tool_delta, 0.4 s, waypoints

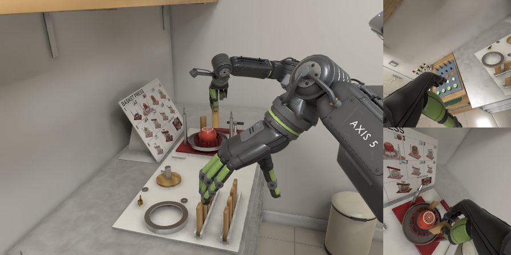R 82 410 1180, 1 100 -1, -5 1 100, 5, tips 15 36 124, 23 56 125, 6 56 125, -10 43 56, -22 42 51. L 75 308 441, 0 100 1, 100 0 -9, 96, tips 15 12 123, 21 -106 124, 4 -106 125, -13 -107 122, -28 -104 102. Base. Camera 626, -1 39 92, 100 4 0

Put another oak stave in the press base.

R507577514499500530495t502515494i499493497m500492496r500500500l501499501 L500500500500499501500 B499500500
